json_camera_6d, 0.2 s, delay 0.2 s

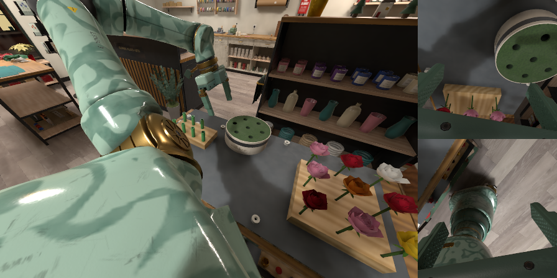R 336 278 5, 0 74 68, 34 64 -69, 110. L 43 -129 519, 34 79 51, 60 -60 53, 110. Base. Head 70 43. Camera 510, 0 -74 -68
{"right": {"position": [0.336, 0.278, 0.005], "rotation": [0.940, -0.230, 0.253, 0.342, 0.635, -0.692], "gripper": 0.110}, "left": {"position": [0.043, -0.129, 0.519], "rotation": [-0.724, -0.125, 0.678, 0.602, -0.595, 0.533], "gripper": 0.110}, "base": [0.000, 0.000, 0.000], "head": [1.219, 0.742]}

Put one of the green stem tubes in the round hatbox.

{"right": {"position": [0.336, 0.278, 0.005], "rotation": [0.940, -0.230, 0.253, 0.342, 0.636, -0.692], "gripper": 0.110}, "left": {"position": [-0.010, -0.149, 0.532], "rotation": [-0.755, -0.389, 0.528, 0.652, -0.530, 0.542], "gripper": 0.110}, "base": [0.000, 0.000, 0.000], "head": [1.217, 0.742]}
